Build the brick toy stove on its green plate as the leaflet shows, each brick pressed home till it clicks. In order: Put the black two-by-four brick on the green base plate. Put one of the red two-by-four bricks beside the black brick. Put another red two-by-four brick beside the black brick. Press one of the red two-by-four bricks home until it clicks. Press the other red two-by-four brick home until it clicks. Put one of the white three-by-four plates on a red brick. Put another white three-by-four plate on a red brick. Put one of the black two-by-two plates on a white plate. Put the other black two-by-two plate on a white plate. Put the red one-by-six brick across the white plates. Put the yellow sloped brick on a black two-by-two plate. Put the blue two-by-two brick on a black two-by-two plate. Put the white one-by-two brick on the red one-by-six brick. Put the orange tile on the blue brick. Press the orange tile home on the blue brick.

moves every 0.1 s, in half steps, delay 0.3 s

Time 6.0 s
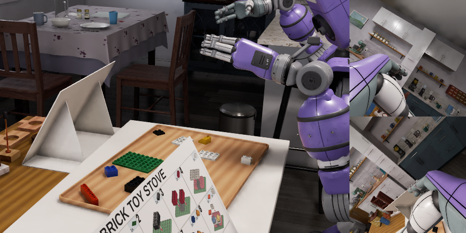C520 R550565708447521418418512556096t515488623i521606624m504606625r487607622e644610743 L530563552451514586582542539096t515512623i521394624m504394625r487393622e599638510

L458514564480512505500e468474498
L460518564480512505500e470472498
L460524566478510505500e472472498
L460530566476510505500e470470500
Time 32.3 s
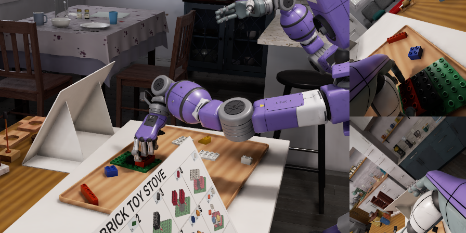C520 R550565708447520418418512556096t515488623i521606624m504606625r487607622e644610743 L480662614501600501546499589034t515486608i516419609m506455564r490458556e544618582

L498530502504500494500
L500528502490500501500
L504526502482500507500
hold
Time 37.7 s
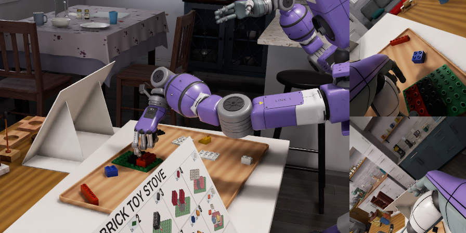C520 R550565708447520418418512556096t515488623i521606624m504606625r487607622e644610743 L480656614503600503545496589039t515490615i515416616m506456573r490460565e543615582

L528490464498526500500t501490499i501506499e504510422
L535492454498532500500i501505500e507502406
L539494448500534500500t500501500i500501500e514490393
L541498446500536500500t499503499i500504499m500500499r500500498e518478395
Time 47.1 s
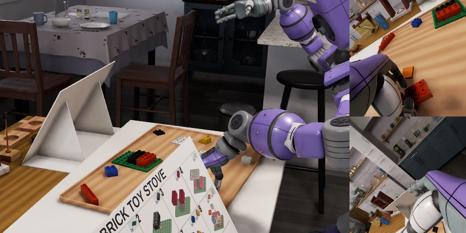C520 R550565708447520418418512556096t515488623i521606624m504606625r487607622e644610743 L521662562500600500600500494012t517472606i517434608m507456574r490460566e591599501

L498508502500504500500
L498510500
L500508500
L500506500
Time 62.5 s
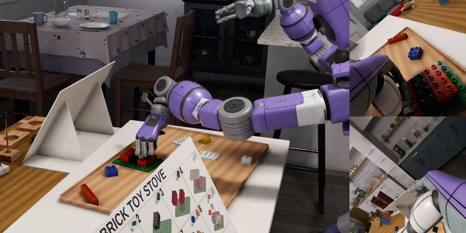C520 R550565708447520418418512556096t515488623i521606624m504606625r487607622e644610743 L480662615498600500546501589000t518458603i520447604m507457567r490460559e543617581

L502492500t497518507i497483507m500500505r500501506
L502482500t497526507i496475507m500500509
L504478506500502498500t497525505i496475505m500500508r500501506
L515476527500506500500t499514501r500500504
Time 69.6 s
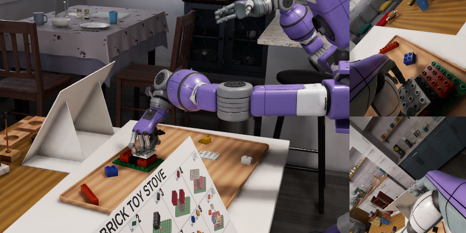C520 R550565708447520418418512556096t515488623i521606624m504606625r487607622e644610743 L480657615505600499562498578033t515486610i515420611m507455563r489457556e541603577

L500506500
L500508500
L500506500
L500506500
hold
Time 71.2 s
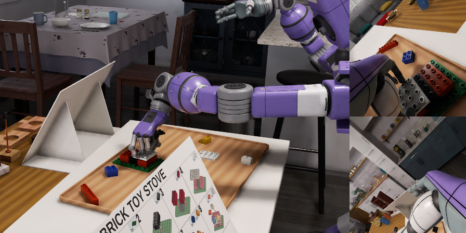C520 R550565708447520418418512556096t515488623i521606624m504606625r487607622e644610743 L480660615505600499562498578034t515486609i515420609m507455563r489457556e541604577

L506532498
L506530500492502502500
L506530502483502509500
L504530502490500505500
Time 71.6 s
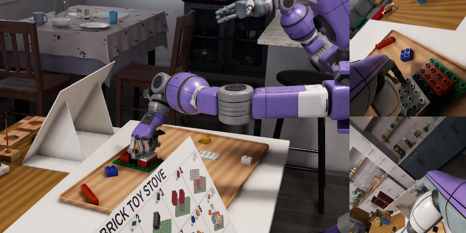C520 R550565707447520418418512556096t515488623i521606624m504606625r487607622e644610743 L480660615509600505561491578035t515487609i516421608m507455563r489457556e541605576

L502530500500500496500
hold
hold
hold
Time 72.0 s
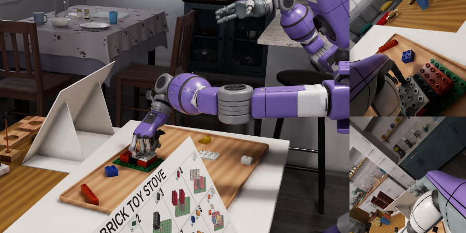C520 R550565708447520418418512556096t515488623i521606624m504606625r487607622e644610744 L480660615504600499562498579034t515486608i515419609m507455563r489457556e541605577

L504530500496502500500
L506532500
L504534500502500492500
L502534500511500487500
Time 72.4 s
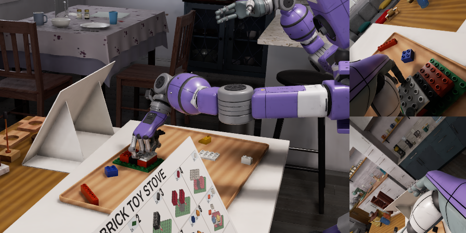C520 R550565708447520418418512556096t515488623i521606624m504606625r487607622e644610743 L480660615505600500562496579034t515486608i515420609m507455563r489457556e541605577

L504534498511500489500
L508532498e500506492
L508530500490502503500
L506528502481502511500
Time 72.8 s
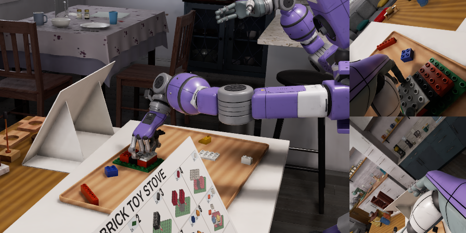C520 R550565708447520418418512556096t515488623i521606624m504606625r487607622e644610743 L480661615508600503561493579034t515486608i515420608m507455563r489457556e541605576

L504530502488502505500
L502530500498500496500
hold
L504530498500502498500
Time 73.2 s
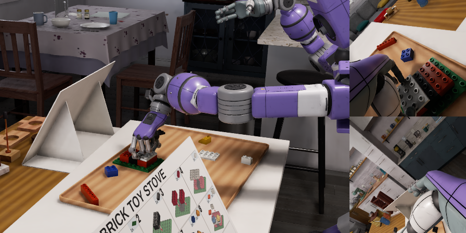C520 R550565708447520418418512556096t515488623i521606624m504606625r487607622e644610743 L481661615505600500562497578034t515486608i515419609m507455563r489457556e541604576

hold
hold
L504532500494500500500
L506532500
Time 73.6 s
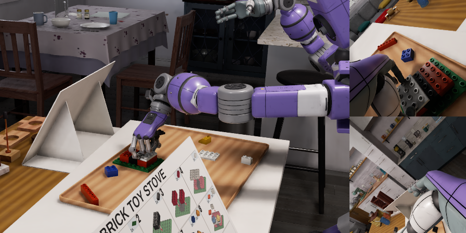C520 R550565708447520418418512556096t515488623i521606624m504606625r487607622e644610743 L481661615506600501562496578034t515486608i515419609m507455563r489457556e541604576

L504534500502500494500
L502534498511500489500
L504534498511502489500
L508532498502502494500
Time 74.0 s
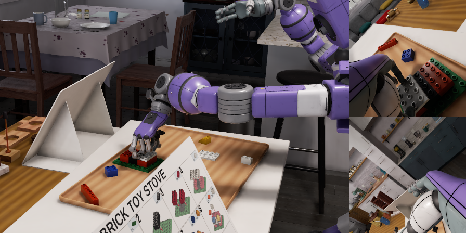C520 R550565708447520418418512556096t515488623i521606624m504606625r487607622e644610743 L481661616505600500562497579034t515485607i515419610m507455563r489457556e541604577

L508530500490502505500
L508528502481502511500
L506530502
L504532500498500496500
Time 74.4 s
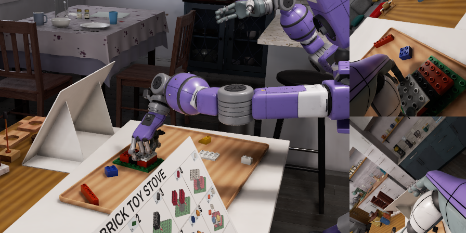C520 R550565708447520418418512556096t515488623i521606624m504606625r487607622e644610743 L481661615510599506561489578034t516486608i515419609m507455563r489457556e541605575

hold
hold
L504532500498502498500
hold
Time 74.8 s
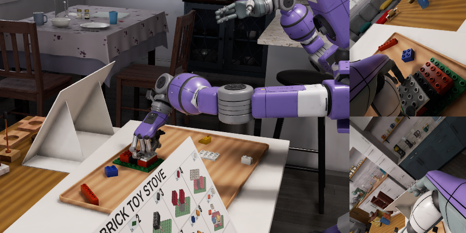C520 R550565708447520418418512556096t515488623i521606624m504606625r487607622e644610743 L481661615506600500561496579034t516485607i515419609m507455563r489457556e541605577

L504530500t500493501i501509499
L504524500t500498500i500503500
L502516500t500501501i500500501
L502508500t500502502i500499503
L500500500t499503503i500498504
L500492502t499504505i500498505
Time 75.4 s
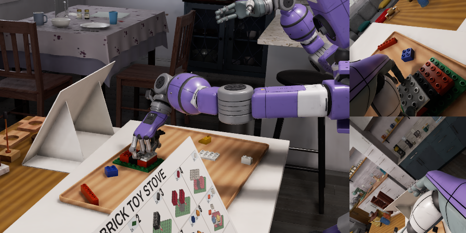C520 R550565708447520418418512556096t515488623i521606624m504606625r487607622e644610743 L481661615506600500562496579034t516485607i515418609m507455563r489457556e541605576

L502484502t499504506i500497506
L500478500i500498504
L500476498t500502503i500500501m500501504r500501503
L500484500t500501502i500502500m500502507r500501505
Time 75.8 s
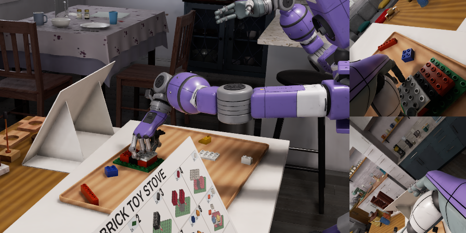C520 R550565708447520418418512556096t515488623i521606624m504606625r487607622e644610743 L481660615507600500562496579038t515488610i515415613m507455563r489457556e541604577

Lm500502508r500501506
Li500501500m500500506r501501506
Lm500499504r501501505
Lt500497496i500503496m500499503r500501504
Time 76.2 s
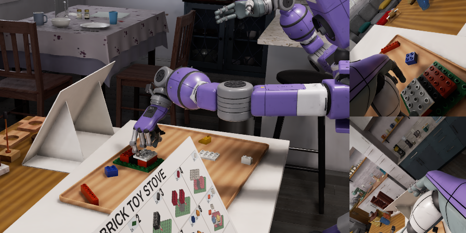C520 R550565708447520418418512556096t515488623i521606624m504606625r487607622e644610743 L481655615507600500562496578041t515491615i515414617m507456567r489458558e541602576

L494504504500500508500t500495493i500505493
L490506505501498514500t501495493i501505493r500500501e498498500
L492504504501498510500t501496495i501504495
Lt501496497i501504497
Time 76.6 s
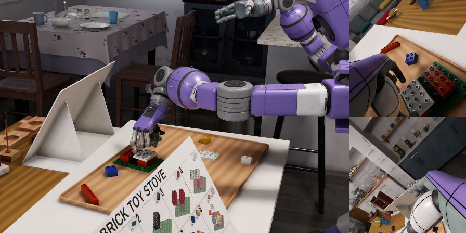C520 R550565708447520418418512556096t515488623i521606624m504606625r487607622e644610743 L481655615507600500562496578039t515490615i515416616m507456573r490460565e541602576

L500500500t501495498i501504499
Li500504500
Lt500495500i500505500
Li500505500
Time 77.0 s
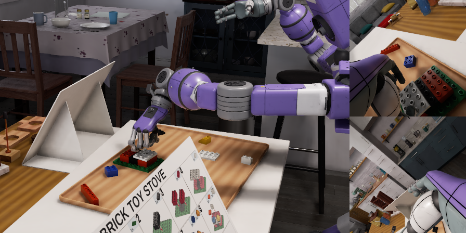C520 R550565708447520418418512556096t515488623i521606624m504606625r487607622e644610744 L479656616500600500561500579030t516484607i516423608m507456574r490460566e541602576

Lt500497500i501505500
Li501505500
Li501505500
Lt501497500i501505500
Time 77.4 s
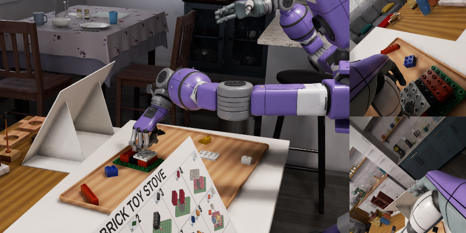C520 R550565708447520418418512556096t515488623i521606624m504606625r487607622e644610743 L479656616500600500561500579021t516478607i517429608m507456574r490460566e541602576

Lt501496500i501505500
Lt500496500i500505500
Lt500496500i500505500
Lt500496500i500505500
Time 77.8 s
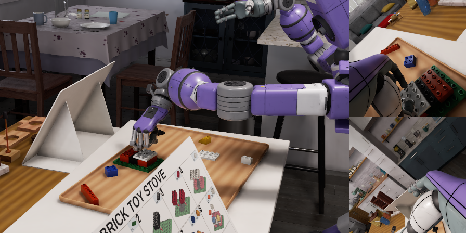C520 R550565708447520418418512556096t515488623i521606624m504606625r487607622e644610743 L479656616500600500561500579016t517476607i518435608m507456574r490460566e541602576

Lt500496500
Lt500496500
Lt500496500i500501500
L500502500t500496500i500501500
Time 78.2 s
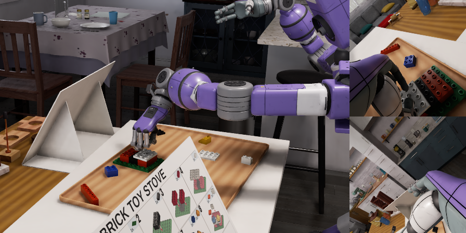C520 R550565708447520418418512556096t515488623i521606624m504606625r487607622e644610743 L479656616500600500561500579007t517471607i518441608m507456574r490460566e541602576

L500514500t500496500
L500526500t500501499
L500526500t501499498i501503498m500500499r500500499
L500520500t500499500i500501500m499500500r500501500
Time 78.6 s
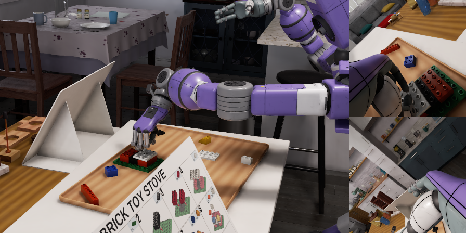C520 R550565708447520418418512556096t515488623i521606624m504606625r487607622e644610743 L479656616500600500561500579001t517466607i518443608m507456574r490460566e541602576

L502520498t500499500i500501500
L502524498t501497499i501504499m500500498r500500498
L502528496498500498500t501493497i501507497m500500497r500500497
L502528498i501507498m500500497r500500497
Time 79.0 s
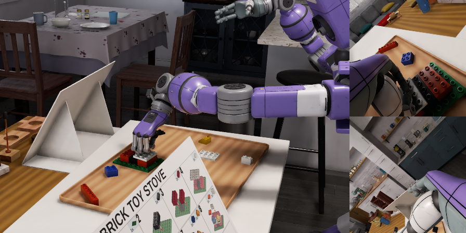C520 R550565708447520418418512556096t515488623i521606624m504606625r487607622e644610743 L479660616500600501561500579000t517464605i519445606m506456574r490460566e541604576

L504528504m500500497r500500497
L506526506i501503500m500500497r500500497
Li500503500m500500497r500500497
L504526504t500497500m500500497r500500497
